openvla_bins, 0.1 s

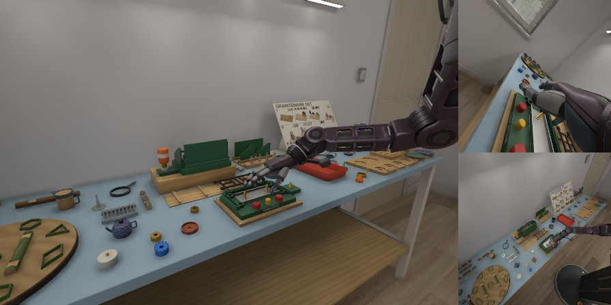R 114 110 635, -30 93 20, -92 -23 -32, 37, tips 60 61 82, 22 109 92, 5 112 99, -13 68 101, -25 46 82. Base. Camera 355, -1 -96 -29

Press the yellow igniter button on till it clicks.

128 128 128 128 128 128 77 131 127 129 128 128 128 128 128 128 128 125 131 128 129 127 128 128 128
